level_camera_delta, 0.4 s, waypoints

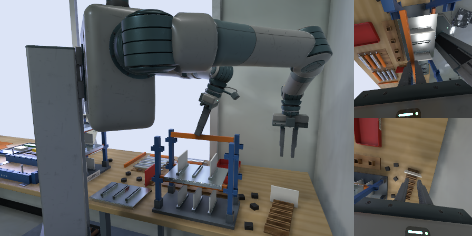R 456 313 954, 0 100 1, 93 1 -36, 29. L 89 222 969, -33 94 12, -35 0 -94, 12. Base. Camera 1342, 0 17 99, 100 0 0

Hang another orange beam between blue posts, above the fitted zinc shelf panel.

R500501500 L502503503500500500488 B500500500
